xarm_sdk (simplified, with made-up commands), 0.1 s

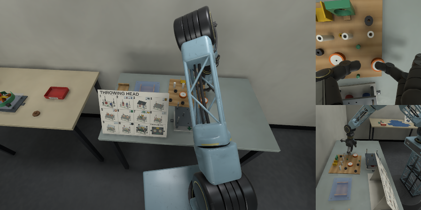R 752 -221 903, 3 -2 -100, -37 -93 1, 35, tips 0 -32 156, 30 125 157, 0 27 160, -30 125 157. Base. Camera 15 195 1713, 61 -8 -79, -12 -99 0
arm.set_servo_cartesian([752.0, -221.1, 903.2, 179.6, -2.3, -21.9])
arm.set_gripper_position(197)
arm.move_thumb(0.0, -31.5, 156.1)
arm.move_index(30.3, 124.6, 157.1)
arm.move_middle(0.0, 27.1, 160.2)
arm.move_ring(-30.3, 124.8, 156.7)
base.move(0.0, 0.0, 0.0)

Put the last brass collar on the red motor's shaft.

arm.set_servo_cartesian([790.0, -201.9, 907.0, 179.4, -4.5, -38.4])
arm.set_gripper_position(162)
arm.move_thumb(0.0, -27.5, 158.1)
arm.move_index(30.3, 125.1, 156.7)
arm.move_middle(0.0, 23.5, 159.5)
arm.move_ring(-30.3, 124.9, 157.2)
